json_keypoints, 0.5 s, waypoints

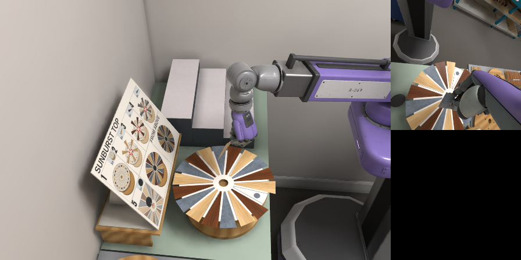R 556 197 295, 46 -23 -86, -66 57 -50, 0, tips 14 42 121, 23 54 121, 6 52 123, -8 29 64, -17 31 56. Base. Camera 544 1002 1109, 12 -71 -69, -99 -12 -4
{"arm": {"points": [500.5, 224.0, 397.9, 562.1, 191.2, 299.8, 549.0, 202.5, 289.9], "thumb": [14.3, 42.1, 121.2], "index": [22.9, 53.6, 120.8], "middle": [5.7, 52.4, 122.8], "ring": [-8.2, 28.7, 63.9], "little": [-17.3, 31.2, 56.4]}, "base": [0.0, 0.0, 0.000]}

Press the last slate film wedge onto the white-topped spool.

{"arm": {"points": [460.6, 295.5, 361.6, 522.7, 268.6, 262.0, 505.8, 273.2, 252.3], "thumb": [13.7, 54.2, 116.1], "index": [21.9, 48.1, 119.2], "middle": [5.1, 45.4, 119.1], "ring": [-8.6, 28.8, 62.3], "little": [-16.4, 31.0, 57.5]}}
